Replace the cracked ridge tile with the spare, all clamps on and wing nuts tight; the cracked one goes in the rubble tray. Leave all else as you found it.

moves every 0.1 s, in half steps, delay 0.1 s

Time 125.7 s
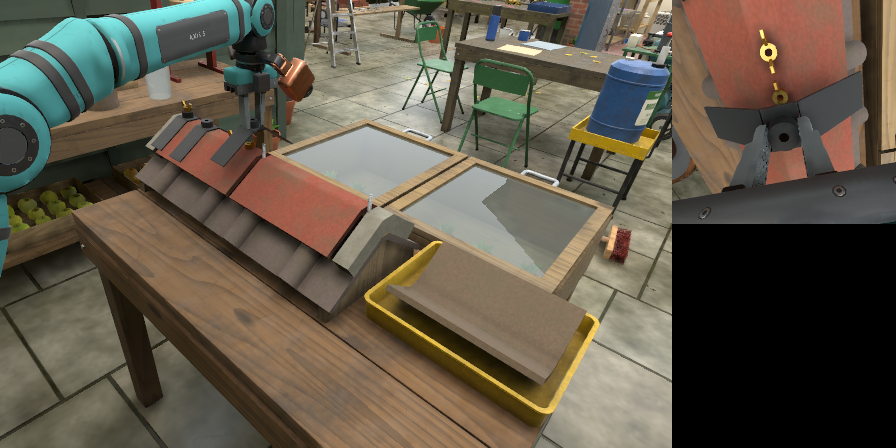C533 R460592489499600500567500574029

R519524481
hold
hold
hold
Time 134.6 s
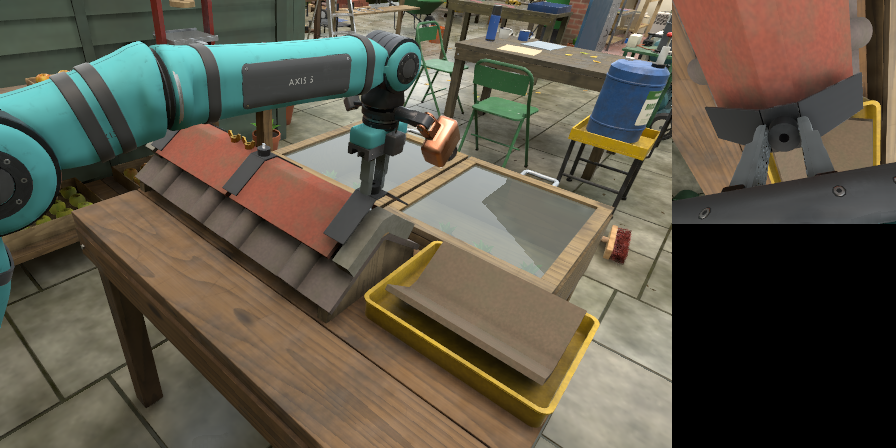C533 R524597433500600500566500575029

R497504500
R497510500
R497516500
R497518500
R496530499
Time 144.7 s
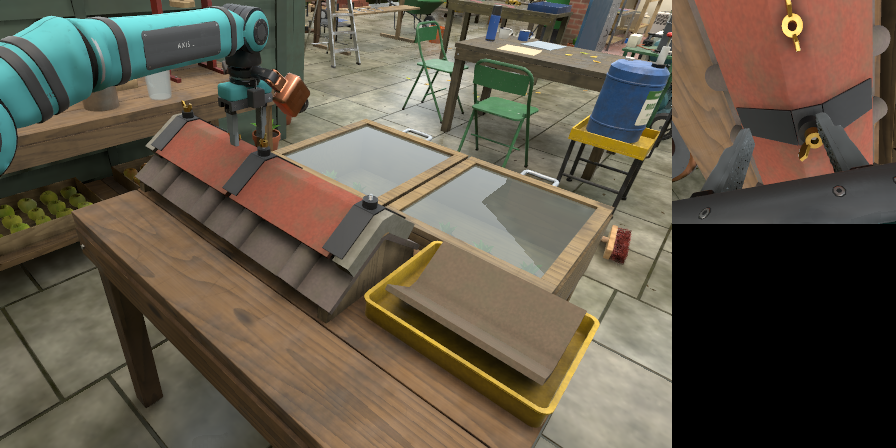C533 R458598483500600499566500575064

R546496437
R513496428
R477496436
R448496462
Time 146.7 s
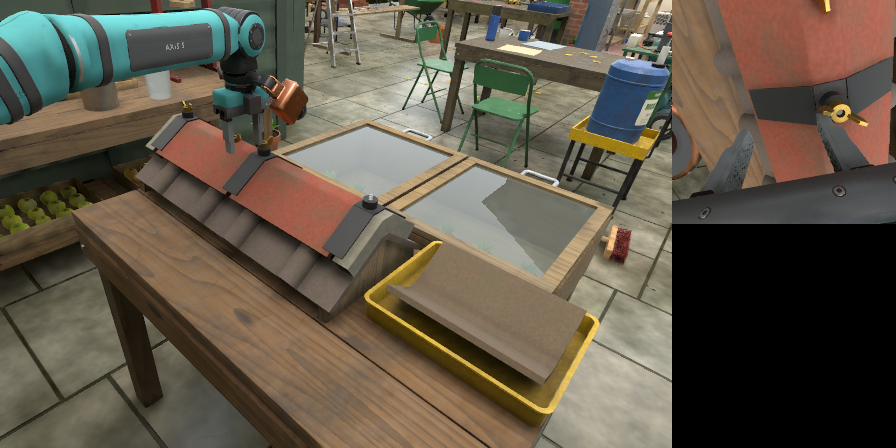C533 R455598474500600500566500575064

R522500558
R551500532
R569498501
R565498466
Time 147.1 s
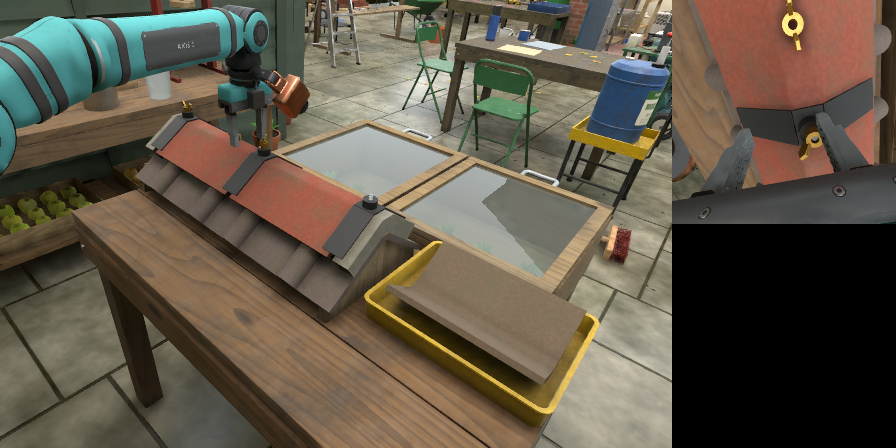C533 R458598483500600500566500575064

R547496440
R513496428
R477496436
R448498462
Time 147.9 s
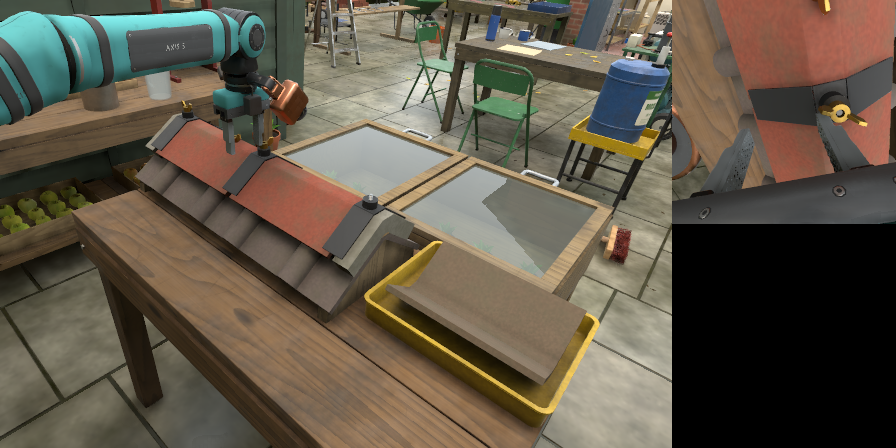C533 R455598474500600500566500575064

R523498559
R551500532
R566498499
R561498468
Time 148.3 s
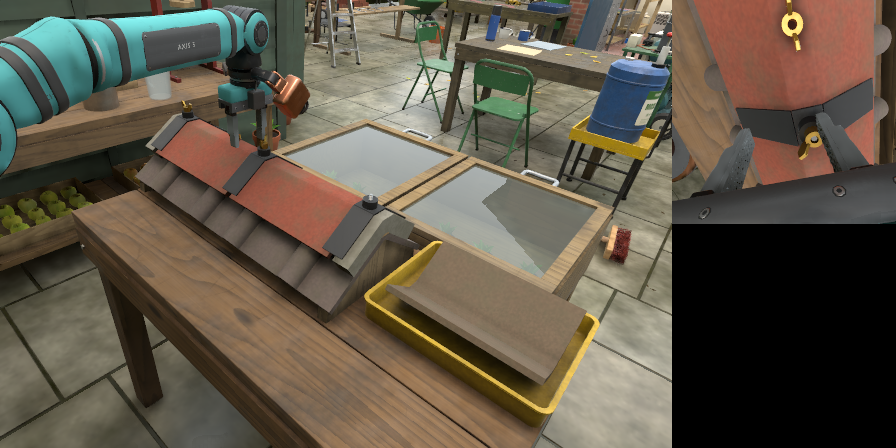C533 R458598483500600499566500575064

R543496448
R521496444
R501496448
R491498461
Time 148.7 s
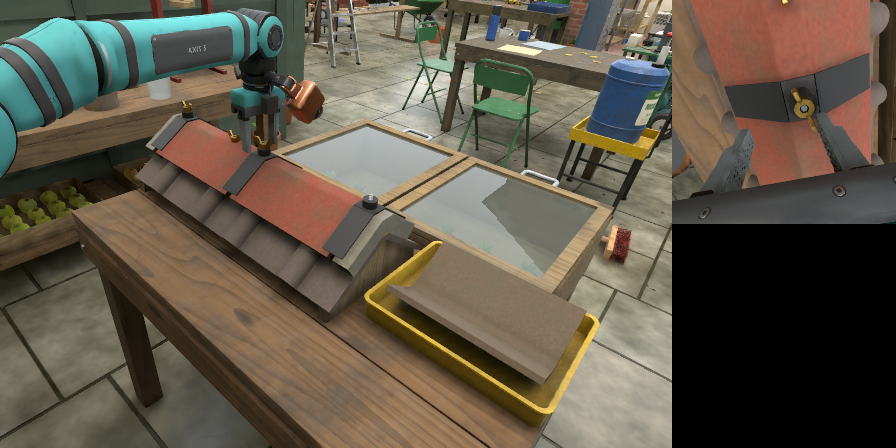C533 R464598477500600500566500575064

hold
hold
hold
hold
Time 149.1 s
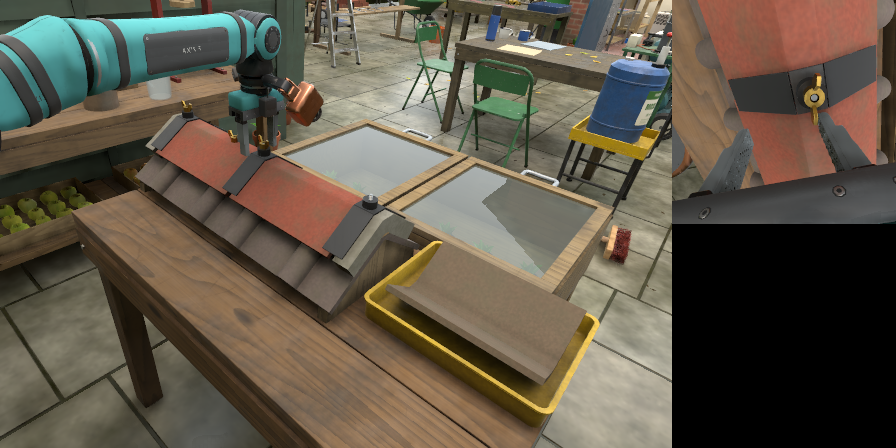C533 R464599474501600501566499575066

hold
hold
R501478506
R501464523497498500478
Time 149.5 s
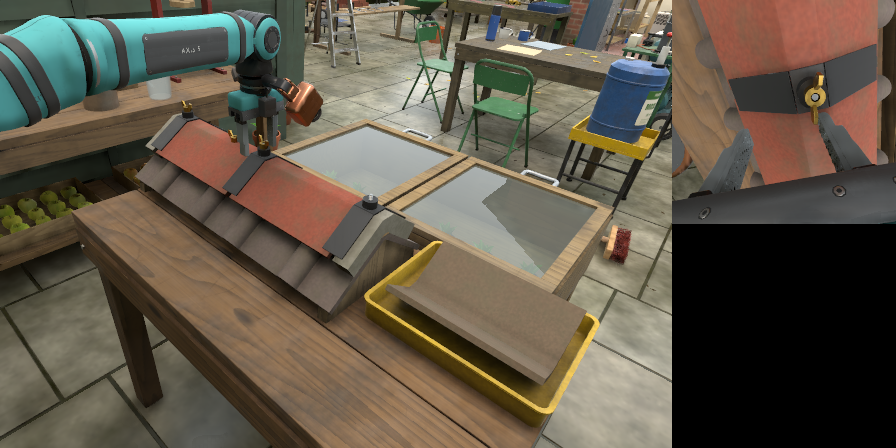C533 R464599474501600501566499575066

R476458559
R443466595499500502500
R409478624
R398496636
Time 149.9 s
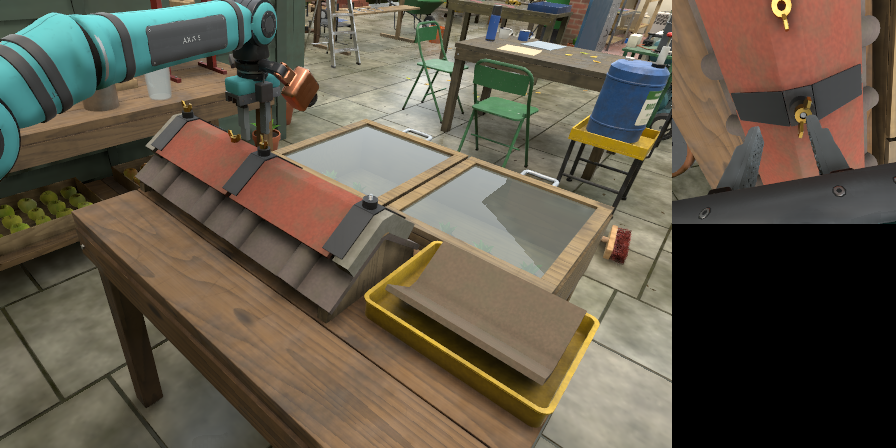C533 R460593483501600500566499575044

R412520617
R433538585
R461536546
hold
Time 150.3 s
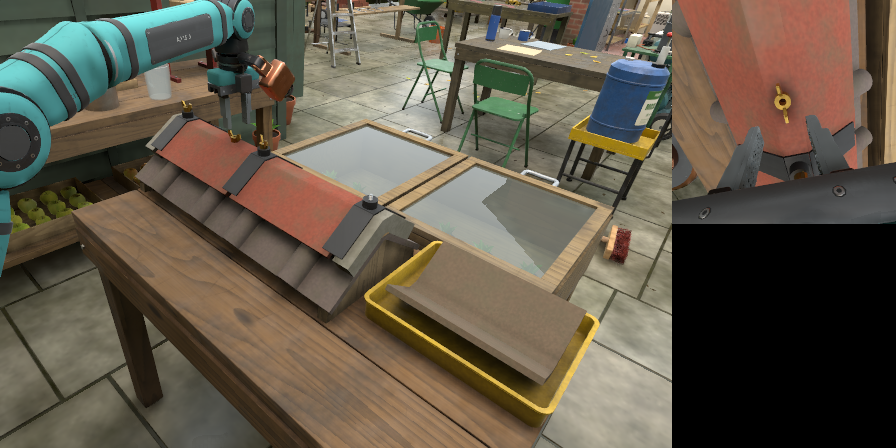C533 R446596501500600499566500575044

hold
R498500499
hold
hold
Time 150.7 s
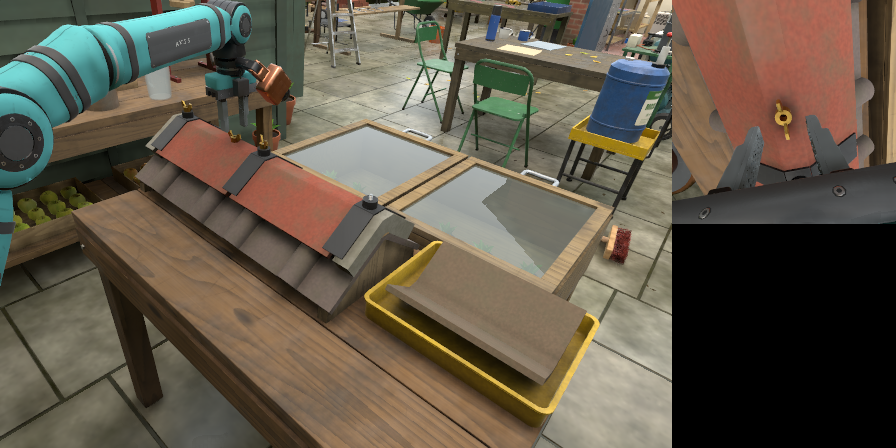C533 R445598503500600500566500575044

hold
hold
R500526497500498500500
R498550499500494500500
R498554499
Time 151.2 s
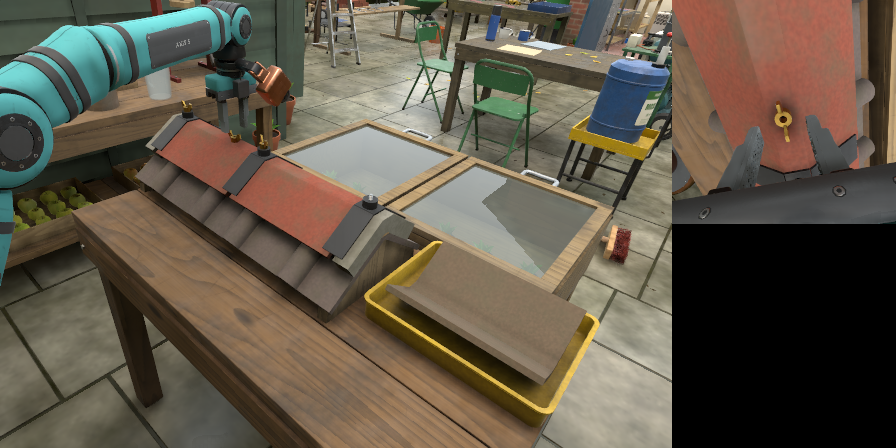C533 R445600503500600500566500575044

R498536499500496500488
hold
R500502497
hold
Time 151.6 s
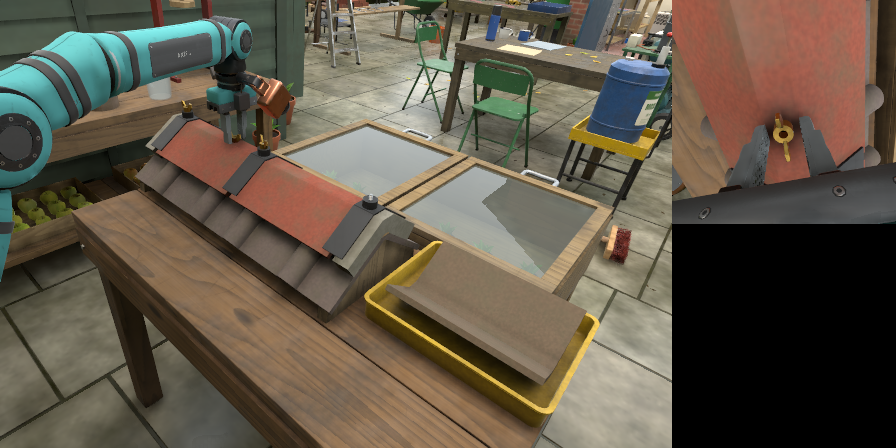C533 R445606503500600500564500577032

R500498497500500500468
hold
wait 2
R500490497
R500454497
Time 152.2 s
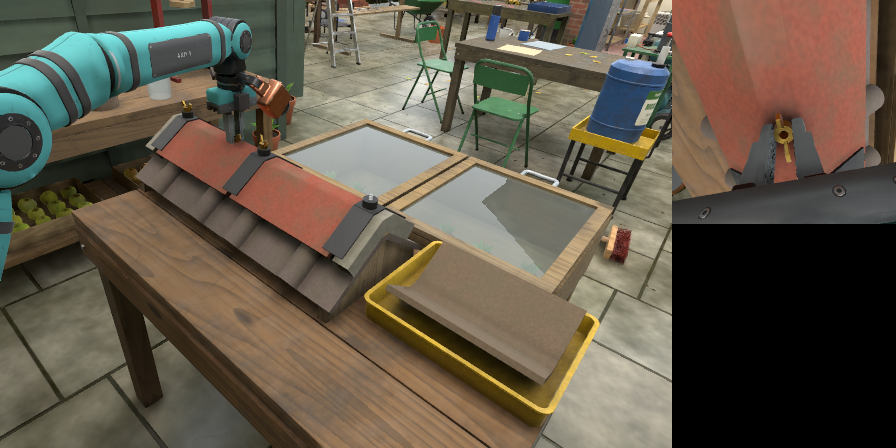C533 R445607503500600500564500577017

R505418494
R531406471
R563422442
R598452411
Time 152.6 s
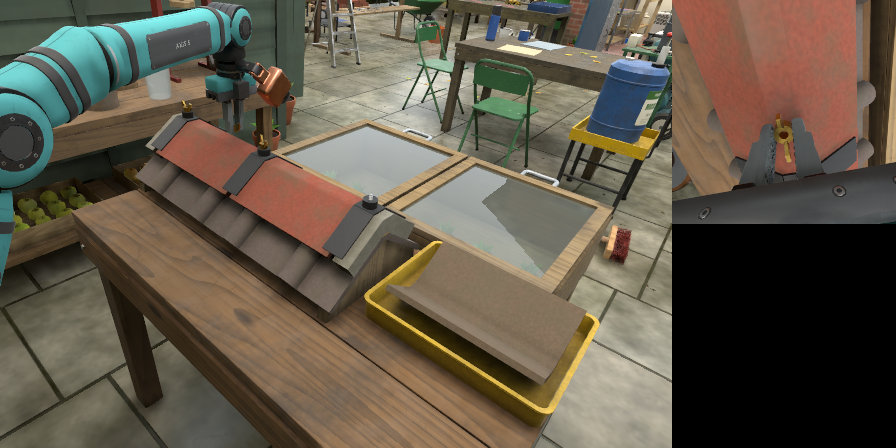C533 R446598502500600500564500577017

R622474388
R636490376500502500500
R639496371
R642496371501502498500
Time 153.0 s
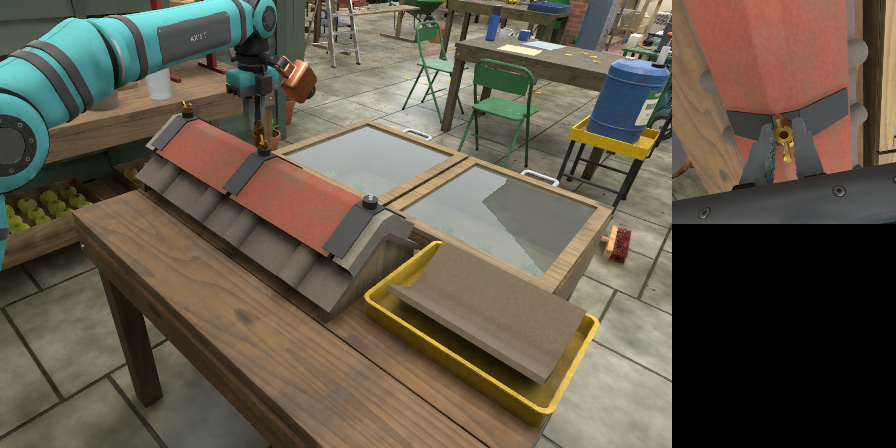C533 R462592487499600500564501577017

R642498371
R643498369501502498500
R643498369
R643498369498502499500
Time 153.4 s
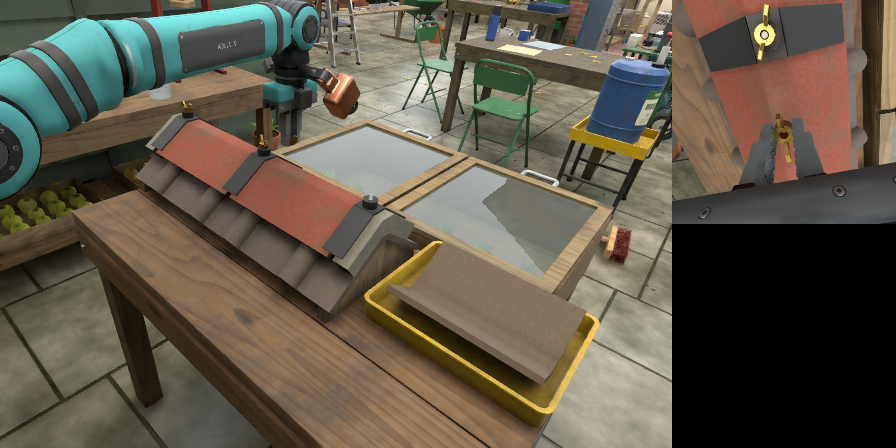C533 R484592468500600501565500576017

R640496370498502499500
R640496370
R637500375
R615516394500502497500
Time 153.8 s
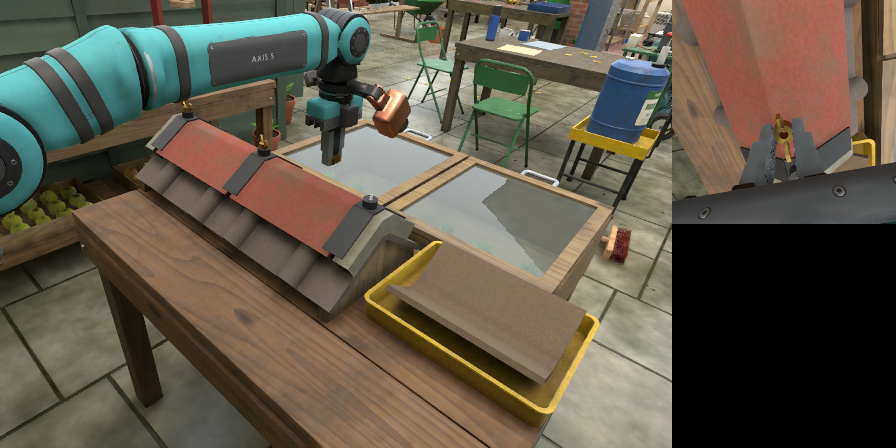C533 R507592448499600500566500575017

R588534418
R551532451
R525520476
hold
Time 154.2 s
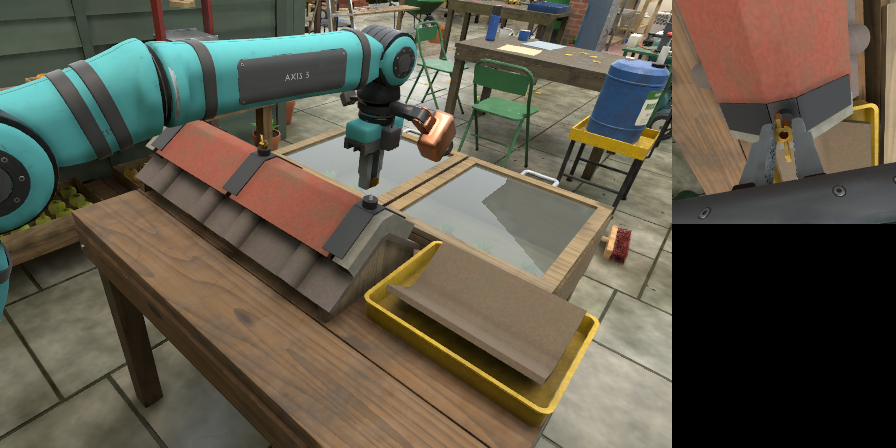C533 R523596433500600500566500575017

hold
hold
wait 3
R494498501
R493498502
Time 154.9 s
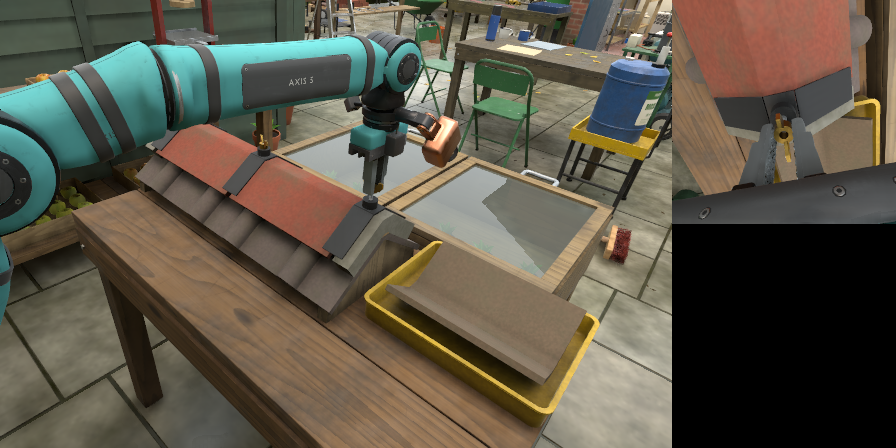C533 R524597432500600500566500575017

hold
hold
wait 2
R498502499
R498508499
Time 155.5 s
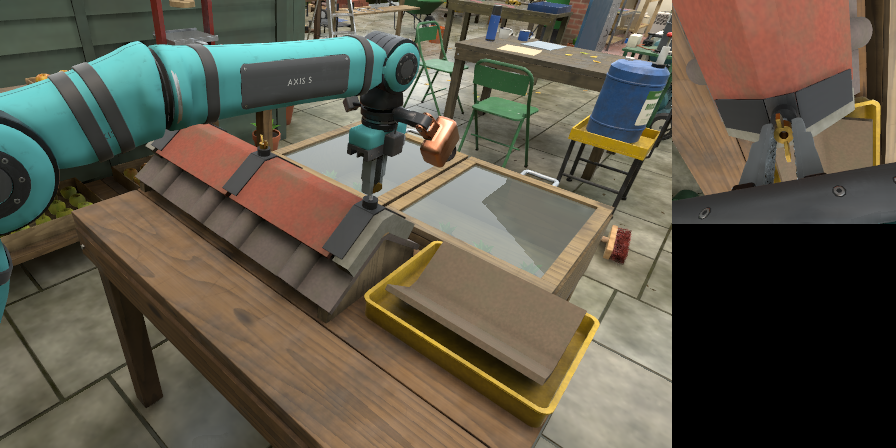C533 R524597433500600500566500575017

R498514499
R498516499
hold
hold
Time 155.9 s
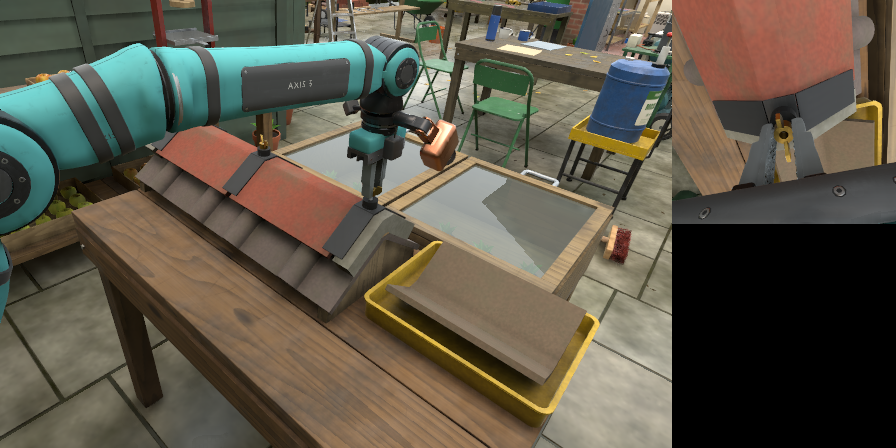C533 R524599433500600500566500575017

hold
R497498500500500500500
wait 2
R497498500500500500540
R497498500500500500540
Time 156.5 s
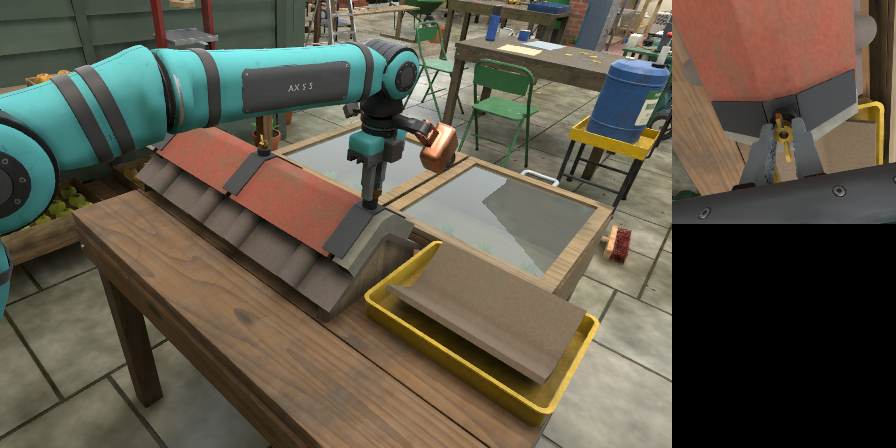C533 R524600432500600500566500575017

R498498499500500500534
hold
hold
hold
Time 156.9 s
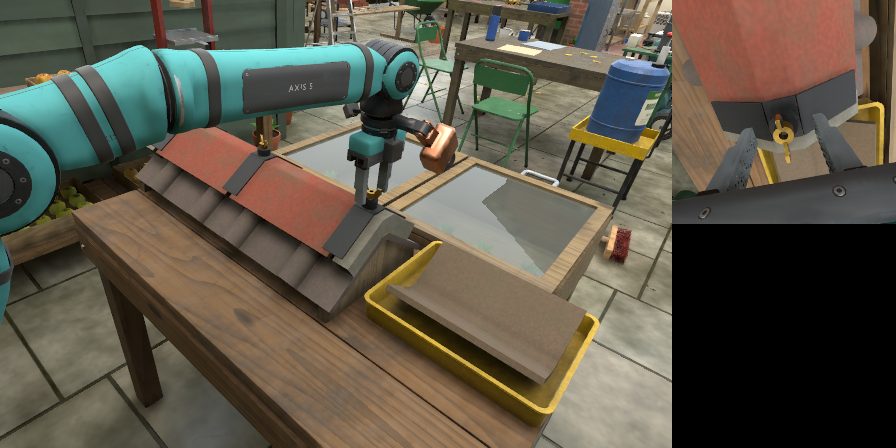C533 R524600432500600500566500575057

hold
hold
R495496496
R494486478
R491476458500498500500
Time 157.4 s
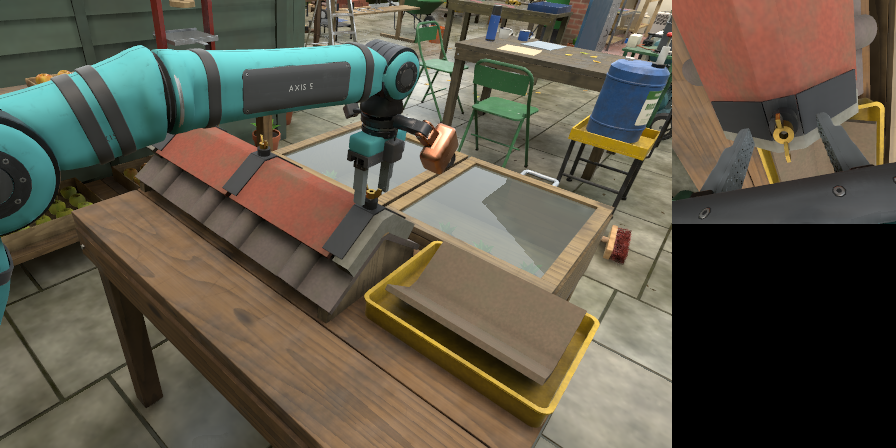C533 R524600432500600500566500575064

R494474441
R496480435
R480490443
R459496455
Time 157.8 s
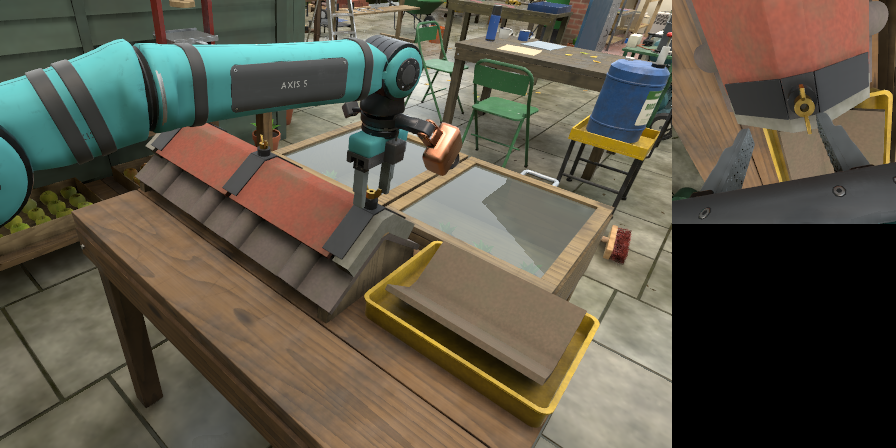C533 R523597424500600500566500575064

R436496483
R426496513
R441496546
R466498567
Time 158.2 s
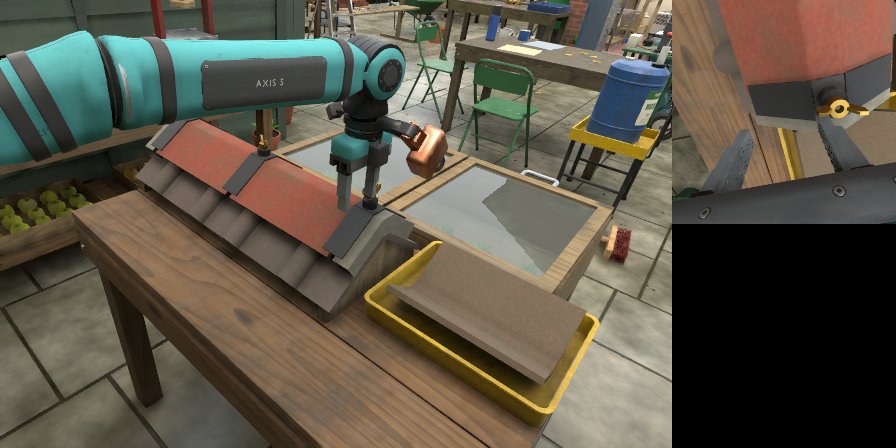C533 R515597421500600500566500575064

R504498565
R537500552
R559500518
R568500485
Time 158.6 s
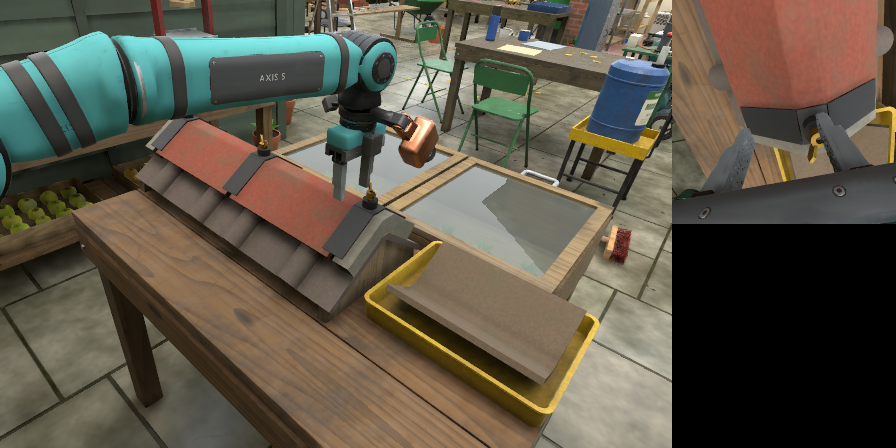C533 R515597431500600499566500575064

R554498453
R530496432
R492496432
R459496448
